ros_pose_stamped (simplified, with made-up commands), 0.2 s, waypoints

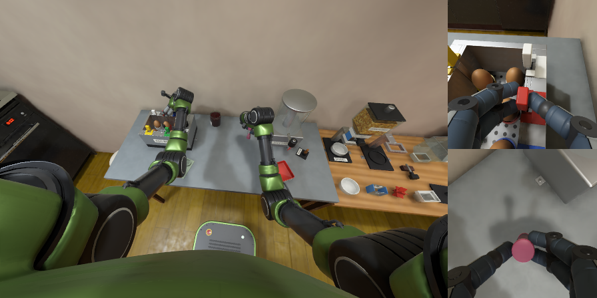R 652 -68 159, 31 -18 -93, -52 -86 0, 15, tips 0 -17 145, 12 15 146, -12 15 146. L 714 442 164, -13 72 -68, 99 8 -11, 7, tips 0 13 145, 12 -11 147, -12 -10 147. Base. Camera 104 10 808, 52 7 -85, 12 -99 0
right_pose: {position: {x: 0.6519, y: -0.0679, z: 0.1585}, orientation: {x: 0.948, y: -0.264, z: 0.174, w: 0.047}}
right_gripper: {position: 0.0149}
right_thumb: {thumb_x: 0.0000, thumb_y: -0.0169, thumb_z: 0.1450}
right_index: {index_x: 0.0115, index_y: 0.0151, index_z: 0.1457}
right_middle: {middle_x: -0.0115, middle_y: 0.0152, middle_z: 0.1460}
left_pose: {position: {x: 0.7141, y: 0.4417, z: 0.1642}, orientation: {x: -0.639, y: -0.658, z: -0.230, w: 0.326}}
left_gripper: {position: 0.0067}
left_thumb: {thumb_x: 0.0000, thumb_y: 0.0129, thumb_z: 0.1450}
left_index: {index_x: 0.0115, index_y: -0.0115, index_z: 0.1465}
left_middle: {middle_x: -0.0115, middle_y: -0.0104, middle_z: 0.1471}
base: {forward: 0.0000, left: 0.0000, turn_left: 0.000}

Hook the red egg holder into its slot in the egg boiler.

right_pose: {position: {x: 0.6518, y: -0.0680, z: 0.1587}, orientation: {x: 0.948, y: -0.264, z: 0.174, w: 0.047}}
right_gripper: {position: 0.0001}
right_thumb: {thumb_x: 0.0000, thumb_y: -0.0052, thumb_z: 0.1405}
right_index: {index_x: 0.0115, index_y: 0.0057, index_z: 0.1419}
right_middle: {middle_x: -0.0115, middle_y: 0.0043, middle_z: 0.1422}
left_pose: {position: {x: 0.7137, y: 0.4418, z: 0.1621}, orientation: {x: -0.639, y: -0.657, z: -0.230, w: 0.326}}
left_gripper: {position: 0.0000}
left_thumb: {thumb_x: 0.0000, thumb_y: 0.0008, thumb_z: 0.1400}
left_index: {index_x: 0.0115, index_y: -0.0002, index_z: 0.1420}
left_middle: {middle_x: -0.0115, middle_y: 0.0026, middle_z: 0.1416}
base: {forward: 0.0000, left: 0.0001, turn_left: 0.000}
